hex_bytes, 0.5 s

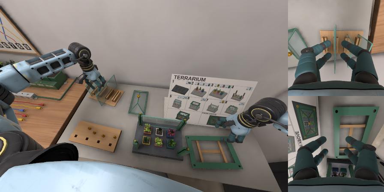R 391 515 165, 0 100 1, -2 1 -100, 46, tips 19 -31 131, 19 31 131, -19 30 131, -19 -30 131. L -280 470 426, 0 100 0, -93 0 37, 24, tips 19 20 131, 19 -20 131, -19 -20 131, -19 20 131. Base. Head 15 53. Camera 635, 0 80 60, 100 0 0

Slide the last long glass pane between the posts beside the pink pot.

80080080080080080098880080080080080080080080080080080080080C7E79FB80080381CC8B800800800800800800800800800800800800800800800800800
